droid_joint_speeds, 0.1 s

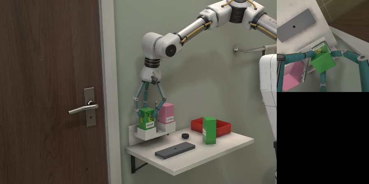R joints 129 -6 -114 95 112 -63 57, 553 198 950, 19 2 -98, 82 55 17, 47, tips 0 -30 199, 25 15 199, -26 16 199. Torso joints 276. Camera -567 992 1351, 81 -55 -22, -57 -82 -3

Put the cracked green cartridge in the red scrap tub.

[0.05, 0.03, 0.08, -0.03, 0.06, -0.09, -0.05, 0.82, 0.000, 0.000, 0.000, 0.000, 0.000, 0.000, 0.000, 0.000, 0.000, 0.000]
